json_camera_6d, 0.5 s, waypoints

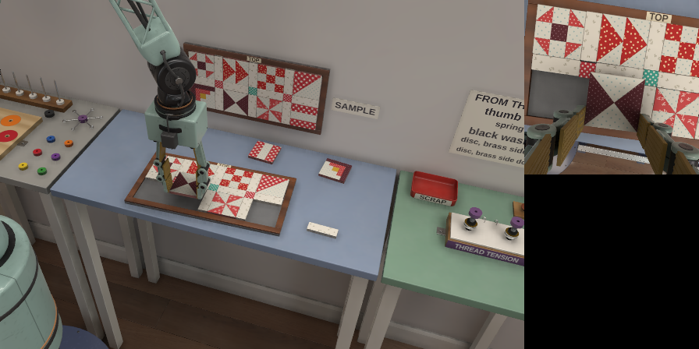R -197 27 1305, -3 73 68, 97 18 -16, 75. Base. Camera 972, 3 -74 -67
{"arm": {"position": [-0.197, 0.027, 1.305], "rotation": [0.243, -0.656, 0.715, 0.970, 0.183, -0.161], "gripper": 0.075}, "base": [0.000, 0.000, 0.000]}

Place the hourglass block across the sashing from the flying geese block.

{"arm": {"position": [-0.203, 0.041, 1.300], "rotation": [0.241, -0.641, 0.729, 0.970, 0.185, -0.159], "gripper": 0.071}, "base": [0.000, 0.000, 0.000]}
